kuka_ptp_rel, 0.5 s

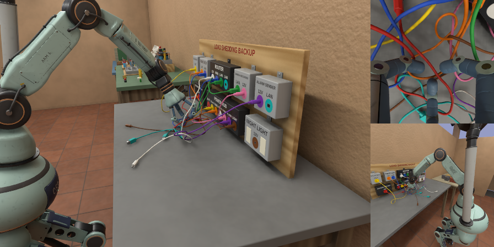R joints -23 29 96 127 -34 -29, 572 142 43, 45 -23 -86, -1 -97 25, 26, tips 0 -21 133, 18 10 133, -18 10 133. Torso joints 171. Base. Camera 319 -869 424, 22 91 -35, 97 -25 -4

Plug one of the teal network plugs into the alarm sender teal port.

PTP_REL {A1 0.15, A2 0.25, A3 -0.08, A4 -0.18, A5 0.19, A6 0.11}
GRIP(19.3)
SET_thumb({thumb_x 0.0, thumb_y 4.6, thumb_z -0.1})
SET_index({index_x -4.3, index_y -3.1, index_z 0.2})
SET_middle({middle_x 5.0, middle_y -3.0, middle_z 0.1})
